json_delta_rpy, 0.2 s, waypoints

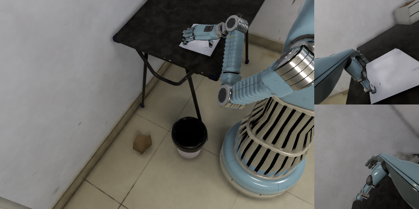R 520 -319 990, 49 86 -11, 85 -45 28, 108, tips 16 23 126, 25 155 127, 7 155 127, -11 156 122, -28 156 103. L 499 -83 807, 4 -12 -99, -99 -14 -2, 98, tips 16 -31 128, 25 -146 128, 6 -146 127, -11 -146 122, -28 -148 107. Camera 106 760 1728, 35 -41 -84, -84 -53 -9

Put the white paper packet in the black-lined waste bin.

{"right": {"position": {"x": -0.1, "y": 0.1, "z": 0.1}, "rotation": {"roll": 0.0, "pitch": 0.0, "yaw": 0.1}}, "left": {"position": {"x": 7.5, "y": -10.3, "z": -16.4}, "rotation": {"roll": 5.4, "pitch": 1.6, "yaw": -3.4}, "grip": 0.87, "thumb": {"thumb_x": 0.0, "thumb_y": -6.0, "thumb_z": 0.0}, "index": {"index_x": 0.0, "index_y": 2.0, "index_z": 1.0}, "middle": {"middle_x": 0.0, "middle_y": 0.0, "middle_z": 1.0}, "ring": {"ring_x": 0.0, "ring_y": 0.6, "ring_z": 0.1}, "little": {"little_x": -0.1, "little_y": 0.0, "little_z": -0.2}}}
